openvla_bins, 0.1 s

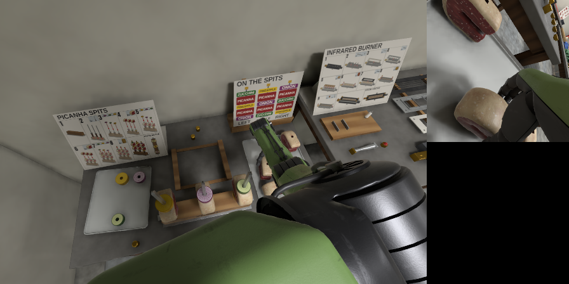R 254 108 884, -19 80 57, 98 17 8, 69, tips 15 5 125, 21 89 125, 4 89 125, -12 90 121. Base. Camera 894, 0 -50 -87

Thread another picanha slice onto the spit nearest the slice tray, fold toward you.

128 128 128 128 128 128 159 128 132 128 128 123 128 128 123 128 128 123 128 128 128 128
